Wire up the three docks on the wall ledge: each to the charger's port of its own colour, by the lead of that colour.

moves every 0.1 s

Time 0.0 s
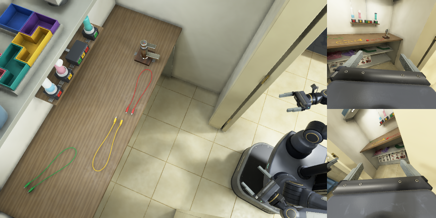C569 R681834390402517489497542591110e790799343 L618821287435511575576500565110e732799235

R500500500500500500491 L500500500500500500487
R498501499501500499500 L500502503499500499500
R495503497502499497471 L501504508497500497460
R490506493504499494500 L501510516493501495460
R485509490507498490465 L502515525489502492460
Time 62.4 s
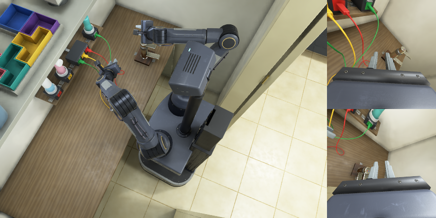C569 R472783472448560561502430571020e580741431 L437823444508550587589457517021e466740347

L510511475500519505506
L510510476501519505500e491504499
L510511476501519505500
L510511477501519505500
L509510477501519505500
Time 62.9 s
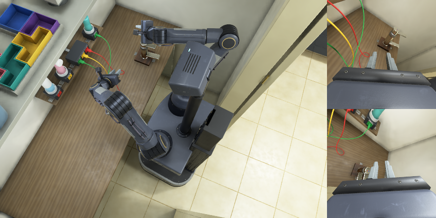C569 R472783472448560561502430571020e580741431 L442829432532550580593465485027e461742346

L509511476501519505500
L509511476501519505500
L509511477502519505500
L508511477502519505500
L507512477501518505500
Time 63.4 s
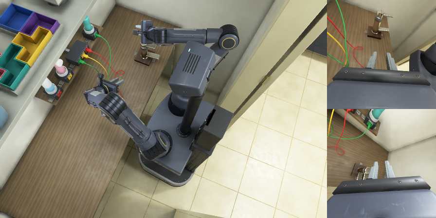C569 R472783472448560561502430571020e580741431 L446835420553553567585475453027e455746346

L507511477501518506500
L507512477501519506500
L507511477502518505500
L507512477502519505500e496506507
L506511477502519506500
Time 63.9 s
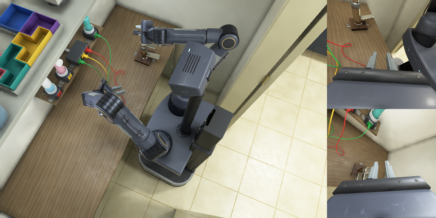C569 R472783471448560561502430571020e580741431 L450842408567557548566484426027e451749348

L506511478501518506500
L506512477501518506500
L506512478502518506500
L505512478502519506500
L504512478502519506500
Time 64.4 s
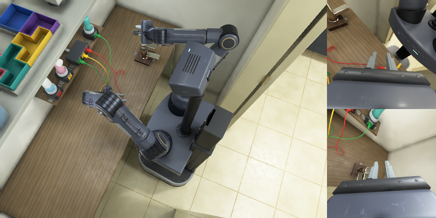C569 R472783471448560561502430571020e580741431 L453848397572564526539493408027e450751350

L504513478501518506500
L504512479501518506500
L504513479502518507500
L504513480502518507500
L504513479502518507500
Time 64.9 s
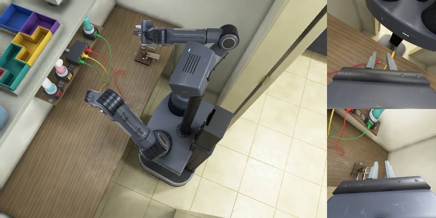C569 R472783471448560561502430571020e580741431 L455855386569572504507498400027e451751352

L503514479502518506500
L504517478502518507500
L506522476501517507500e505502510
L506522478501513505500
L505519485501507503500
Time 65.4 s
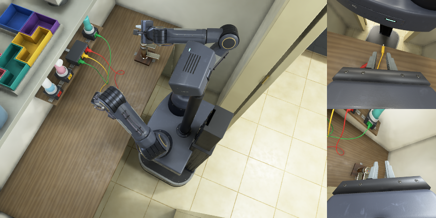C569 R472783472448560561502430571020e580741431 L458866375560579487479500402027e452752356

L504513492500503501500
hold
L501501499
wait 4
L501500500
hold
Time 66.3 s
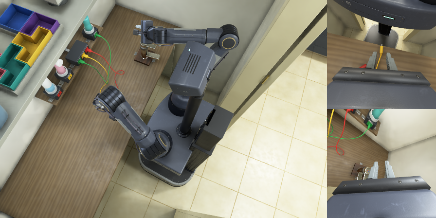C569 R472783472448560561502430571020e580741431 L458868374560579486478500402027e452753357

hold
hold
L503503498
L505507498
L509513497
L512518496
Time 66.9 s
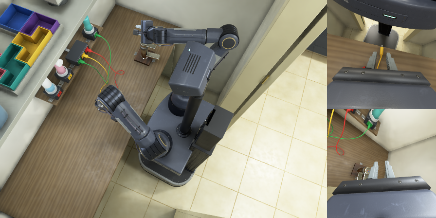C569 R472783472448560561502430571020e580741431 L461873374560579486478500402027e451755359

L512518496500501501500
L510515496
L508510498
L505505498
L502502499
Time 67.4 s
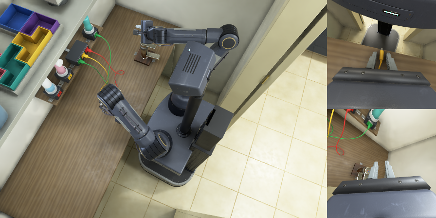C569 R472783472448560561502430571020e580741431 L465879373559579486477500403027e449758362

hold
hold
L500499499501500500473
hold
hold
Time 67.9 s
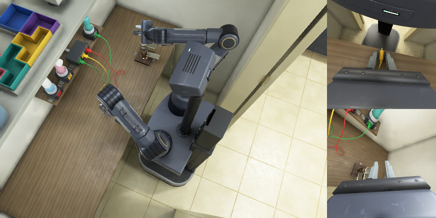C569 R472783472448560561502430571020e580741431 L465879373559580486477500403018e449758361

hold
hold
hold
L500498499
L499492500
L498484501499498500500
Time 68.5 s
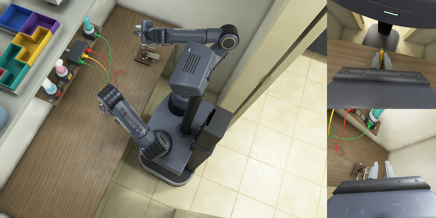C569 R472783472448560561502430571020e580741431 L465878373559580486477500403011e449758361

L493475504498493499500
L489470507498488498500
L487473509497484498500
L487479509497482498500
L488483510497482498500
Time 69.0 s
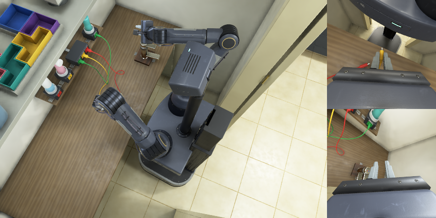C569 R472783472448560561502430571020e580741431 L459865377563578497499496400011e452751354

L488485510497481498500e501496493
L488486510497481498500e502496494
L487486510497481498500
L486486510498481499500
L486487510498481499500
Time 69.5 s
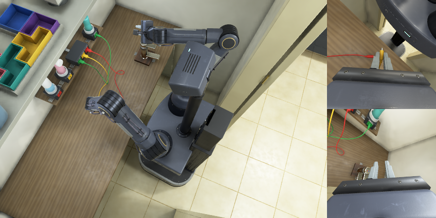C569 R472783472448560561501430571020e580741431 L452857382564576515534490406011e453748349

L486488510498481499500
L486488511498481499500
L486488510498480499500
L486488510499481499500
L485488510499481499500
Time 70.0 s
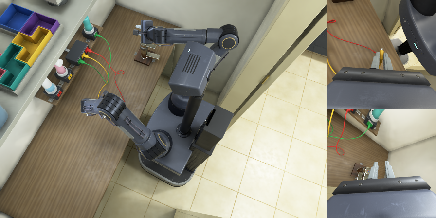C569 R472783471448560561502430571020e580741431 L444851388557575534564486424011e454746345

L484488510499481500500
L485488510499481500500
L485488510499480499500
L485489509499480499500
L485489509499481499500
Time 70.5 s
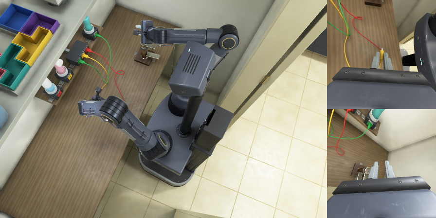C569 R472783471448560561502430571020e580741431 L435845393542576550586483452011e457742340

L485489509499481499500e510494497
L484489509500480500500e510494498
L485489508500481500500
L485489508500481499500
L484490508500481499500
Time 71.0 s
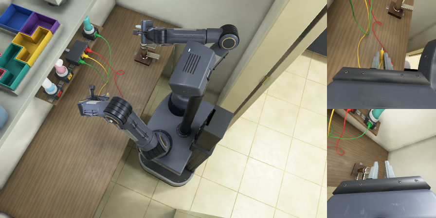C569 R472783471448560561502430571020e580741431 L427839398524575561597481485011e462739339

L484489508500480499500
L484489507500480499500
L485490507500481499500
L485490507500481499500
L485489507501481499500
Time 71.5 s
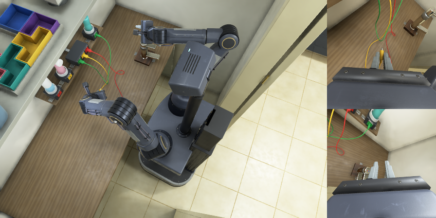C569 R472783471448560561502430571020e580741431 L418834402502575566596479520011e467737337

L485489506501481499500
L485490506501481499500
L484490506501481499500
L485490506501481499500
L485490505501480498500
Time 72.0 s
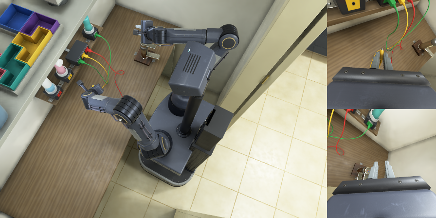C569 R472783472448560561502430571020e580741431 L409829406481574564582476552011e473735339

L485491505501480498500
L485491504501481498500e517502519
L485490504501481498500e519503522
L486490505501481498500
L485491505501481498500
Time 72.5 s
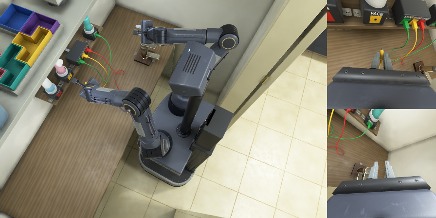C569 R472783472448560561502430571020e580741431 L401824409463575555558472577011e481736349

L482490505502482497500
L480488506502483497500
L481489507501488498500
L485492506500493499500
L492496502
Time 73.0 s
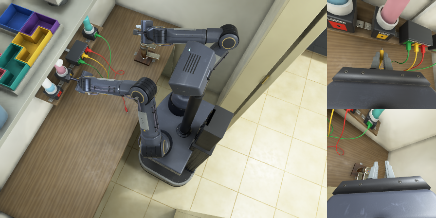C569 R472783472448560561502430571020e580741431 L391820412453575546536469588011e486742362

hold
hold
L500499499
hold
hold
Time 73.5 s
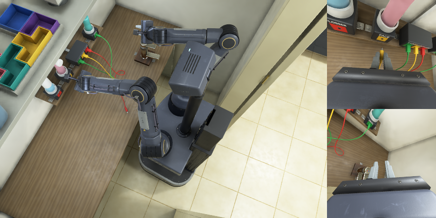C569 R472783472448560561502430571020e580741431 L390819412453575546535469588011e486743363

hold
hold
hold
hold
hold
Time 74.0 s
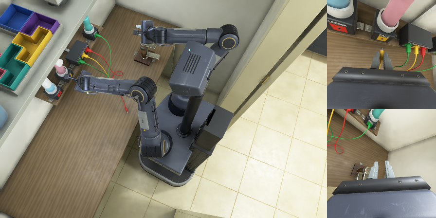C569 R472783472448560561502430571020e580741431 L390819412453575546535469588011e486743363

hold
hold
hold
hold
hold
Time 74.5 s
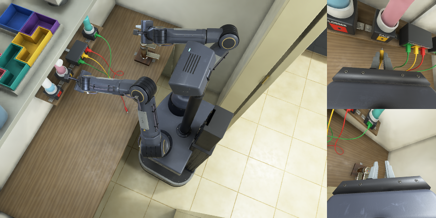C569 R472783472448560561502430571020e580741431 L390819412453575546535469588011e486743363

hold
hold
hold
hold
hold
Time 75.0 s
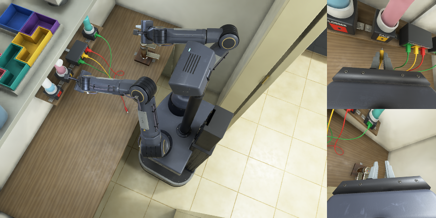C569 R472783472448560561502430571020e580741431 L390819412453575546535469588011e486743363

hold
hold
L497500500
L492500502
L487499504
